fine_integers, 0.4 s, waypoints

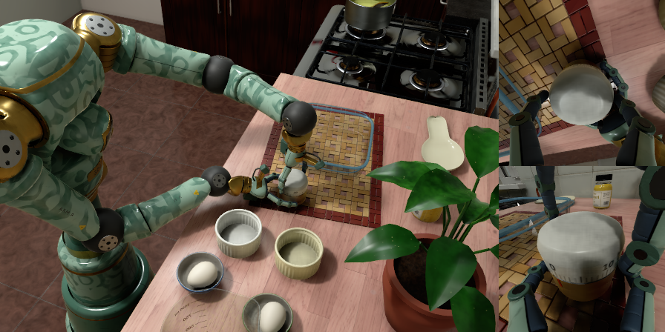R 458 147 24, 89 36 -29, 38 -93 0, 69, tips 0 -40 96, 0 40 97. L 463 147 58, 0 0 -100, -44 -90 0, 69, tips 0 39 97, 0 -40 97. Camera 546 -549 776, -18 69 -70, 97 26 1
45845,14676,2396,-23098,-4491,-17165,6906,0,-3985,9635,0,4011,9695,46277,14731,5821,30602,-7072,31,6861,0,3937,9654,0,-4014,9710

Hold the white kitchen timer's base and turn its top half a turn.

45940,14695,2397,-23162,-4502,-17075,6170,0,-3509,9638,0,3694,9683,46319,14734,5703,30605,-7072,29,6221,0,3646,9640,0,-3806,9713
